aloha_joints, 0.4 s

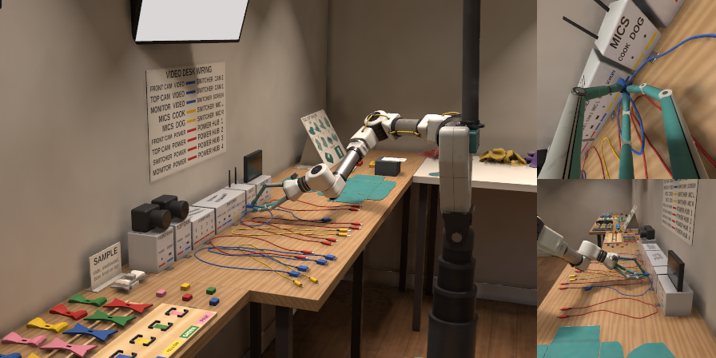R joints 93 37 -126 105 3 -58 -64, 765 -112 46, 88 3 -47, -47 -1 -88, 6, tips 0 -15 201, 6 3 200, -6 3 201. Torso joints 335. Base. Camera -155 2176 717, 35 -91 -22, -93 -36 0
[1.615, 0.639, -2.205, 1.827, 0.059, -1.020, -1.118, 0.04, 0.000, -0.015, 0.201, 0.006, 0.003, 0.200, -0.006, 0.003, 0.201, 0.335, 0.000, 0.000, 0.000]

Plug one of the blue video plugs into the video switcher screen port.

[1.583, 0.637, -2.173, 1.807, 0.053, -1.018, -1.138, 0.00, 0.000, -0.009, 0.199, 0.002, -0.002, 0.198, -0.002, -0.004, 0.198, 0.334, 0.000, 0.000, 0.000]
